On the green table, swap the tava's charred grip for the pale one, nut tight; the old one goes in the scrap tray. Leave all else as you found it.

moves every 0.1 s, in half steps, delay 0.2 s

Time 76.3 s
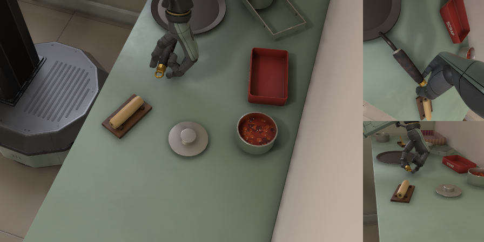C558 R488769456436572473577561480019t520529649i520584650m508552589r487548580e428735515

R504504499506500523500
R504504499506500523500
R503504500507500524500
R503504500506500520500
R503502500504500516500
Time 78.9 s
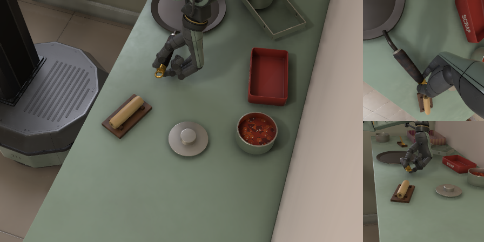C558 R488769457423560476564575483008t520537648i521575649m508552586r487549576e438723512

R494496500492500466500m500500496r500501497
R493498501490500462500m500500496r500501497
R493498501489500455500
R490498501487500450500m500500497r500501497
R490498501487500450500
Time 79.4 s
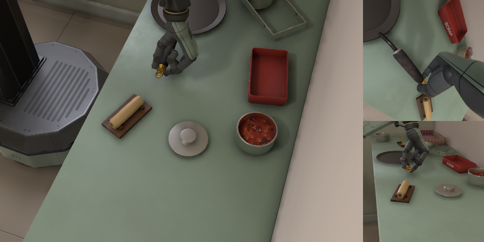C558 R487768457444578471583551478007t520537649i521575649m508553580r487549571e425738516

R490500501487500448500m500501498r500501498
R490502501486500446500
R490502501486500446500
R490502501486500446500
R492504503487500448500
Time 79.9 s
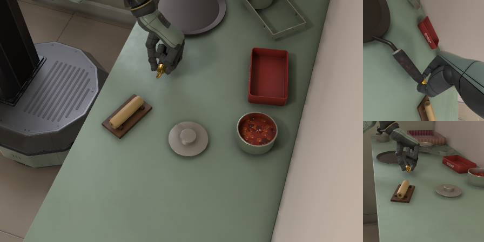C558 R486768457486591460597503474008t520538649i521575650m508553577r487551568e402754527

R492504503487500450500
R493504501487500453500
R494506503487500453500
R494506503489500455500
R493506501489500460500
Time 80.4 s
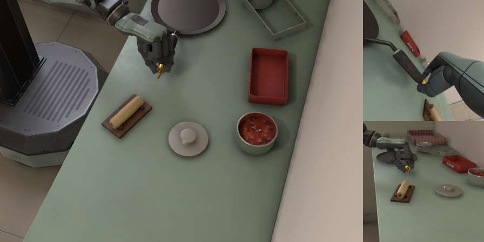C558 R486768457527581449587456476008t519537649i521575650m508554576r487551568e379762541

R496504501492500469500
R494502500493500479500
R496502496
R499500493
R499500493
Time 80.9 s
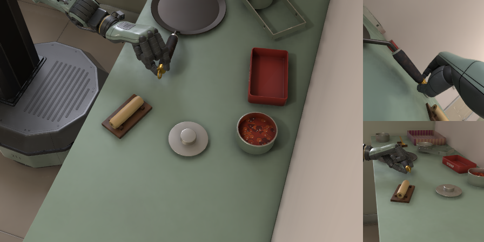C558 R485769457551564442568429482008t520538649i521575650m509554576r487551568e369763549

hold
hold
hold
Rt500510497i501491497r500501500
Rt500502499i500498499r500501500
Rt500499500i500501500r500499500
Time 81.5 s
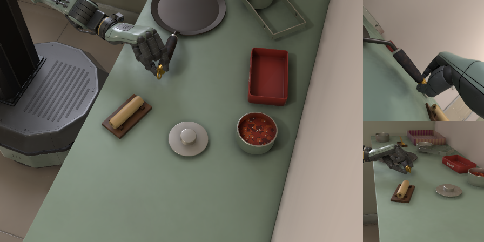C558 R485769457552563442567428482008t520537649i521575650m508554576r487551568e369763549

R501500496501500501500r500499500
R503498497503500508500t500499500
R504498499504500518500i500501500
R506496500508500531500t499497500i499503500
R507494499511500540500t499493500i499507500m500500502r500499504
R507496499511500545500m500500507r500499506
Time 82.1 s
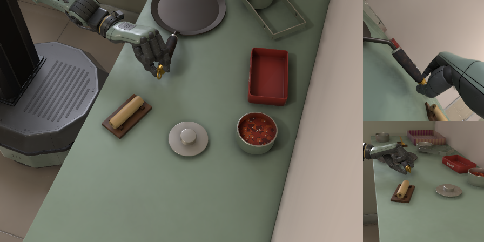C558 R485769456546569444574435480012t521535649i521578650m508554576r487551568e371763547

R507496499511500545500t500497500i500503500r500499507
R508496500511500545500m499500507r500499507
R508496500513500547500t500501500i500499500m499500503r500499505
R510498499514500551500m500500503
R511498497515500555500m500500503r500500502
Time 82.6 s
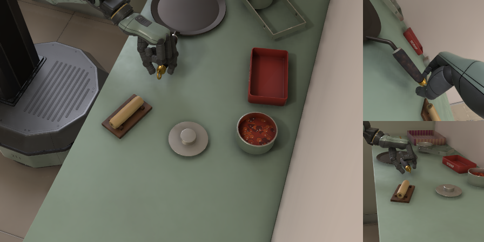C558 R486769456517586451592468476021t520529649i520584650m508553584r487549576e385760537

R511500497515500558500
R511500497515500561500m500500502
R511502500515500558500m500500502
R510502499514500554500
R508502500513500547500
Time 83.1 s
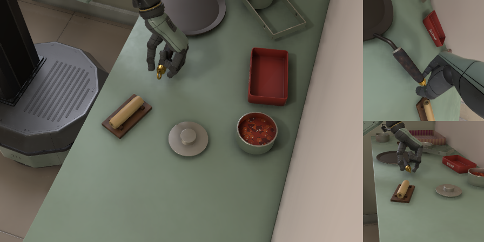C558 R487769456465587465593527475020t520529649i520583650m508553588r487548580e411749522

R507502499511500542500
R507504499510500538500
R506504500508500534500
R504504501507500527500
R504504499507500524500
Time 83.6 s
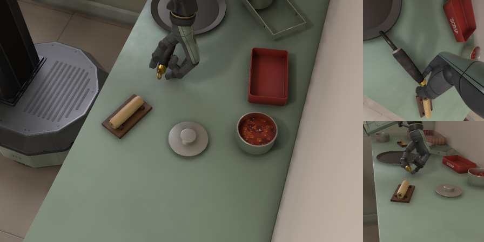C558 R487769456434570474575563480020t520529649i520583650m508553589r487548580e431731514

R504504499507500524500
R504502499506500523500
R503504500506500520500
R503504500504500516500
R500502500503500511500
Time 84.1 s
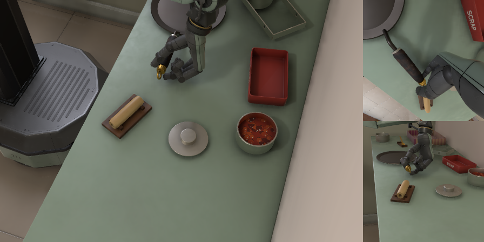C558 R488769456417551479554583485020t520529649i520583650m508553589r487548580e443715509

hold
hold
hold
hold
R500500500500498500500t500504500i500498500
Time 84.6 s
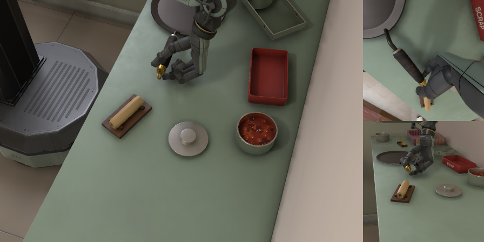C558 R487769456413545480548587487020t520529649i520583650m508553589r487548580e448705507

R501500499t500506500i500496500
Ri500496500
Rt499505500i500496500
Rt499502500i500496500
Rt500500499i501496500
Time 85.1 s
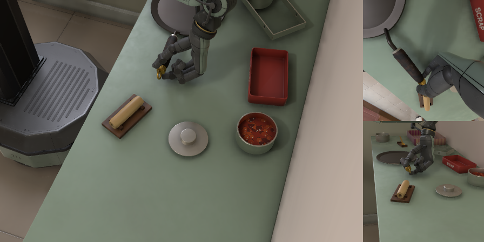C558 R488769456413545479548587487013t520534649i520580650m508553589r487548580e448705507

R500500500499500493500i501495500
R500498500497500486500t500503499i500499500
R496498501496500482500t500510498i500494498m500500498r500500498
R496496501494500480500t501517496i501489496m500500496r500500496
R496498501493500479500t502519495i502486495
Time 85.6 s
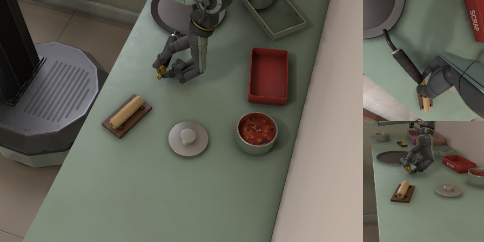C558 R488769456417551478555583486011t520535649i521576650m508553589r487548580e445712508

R497498500494500477500t502517495m500500496r500500496
R497498500496500476500i502486496m500500496r500500497
R496498501493500470500m500500496r500500497
R496498501492502466500m500500496r500501497
R493498501490500462500
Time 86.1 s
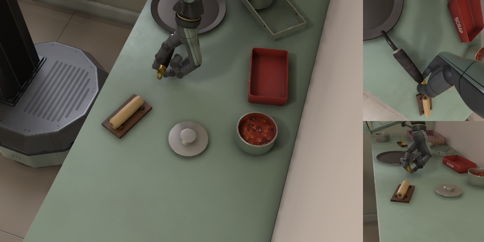C558 R488769456431567475572567482008t520537648i521575650m508553583r487549574e435727512

R493498501489500458500m500500497r500501497
R492498503487500453500m500500497r500501497
R490498501487500450500
R490500501487500448500m500501497r500501498
R489500503487500445500
